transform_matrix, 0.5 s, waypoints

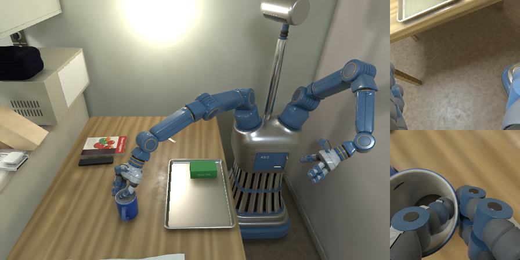R 566 -731 87, 49 -46 -74, -68 -73 0, 0, tips 0 -11 116, 15 9 120, -15 11 121. L 494 19 139, -2 -81 -58, -96 18 -22, 115, tips 0 72 116, 15 -71 117, -15 -71 117. Camera 1251 -489 833, -83 4 -56, 4 100 2
right matrix: 0.544 -0.685 0.485 0.566 -0.509 -0.729 -0.458 -0.731 0.667 0.002 -0.745 0.087; gripper: 0.000; thumb: 0.000 -0.011 0.116; index: 0.015 0.009 0.120; middle: -0.015 0.011 0.121
left matrix: -0.285 -0.958 -0.021 0.494 -0.552 0.182 -0.814 0.019 0.784 -0.220 -0.581 0.139; gripper: 0.115; thumb: 0.000 0.072 0.116; index: 0.015 -0.071 0.117; middle: -0.015 -0.071 0.117

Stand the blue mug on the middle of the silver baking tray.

right matrix: 0.546 -0.678 0.492 0.567 -0.504 -0.735 -0.454 -0.726 0.669 0.000 -0.743 0.110; thumb: 0.000 0.007 0.101; index: 0.015 -0.008 0.110; middle: -0.015 -0.009 0.108
left matrix: -0.285 -0.958 -0.021 0.494 -0.552 0.182 -0.814 0.019 0.784 -0.221 -0.581 0.139
